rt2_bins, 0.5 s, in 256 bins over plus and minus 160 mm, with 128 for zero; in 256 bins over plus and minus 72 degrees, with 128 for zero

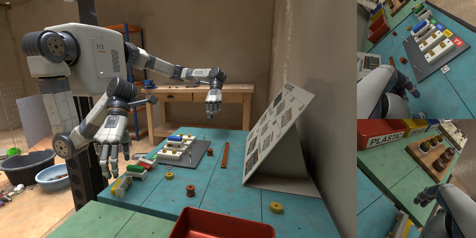R 380 -294 884, 0 0 -100, 26 -97 0, 83, tips 15 -4 125, 23 92 125, 6 96 125, -10 40 66, -22 39 59. L 509 243 898, 0 0 -100, -3 100 0, 13, tips 15 -27 125, 15 -67 125, 6 -43 74, -10 -40 66, -21 -39 60. Base. Camera 734 -684 1138, -38 89 -25, 92 38 -5

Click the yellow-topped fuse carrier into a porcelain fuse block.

0 128 128 119 128 128 128 68 128 134 128 128 125 128 128 125 128 128 128 128 128 128 128 128 128 128 128 128 128 222 128 128 128 128 128 128 128 128 128 128 128 128 128 128 128 128 128 128
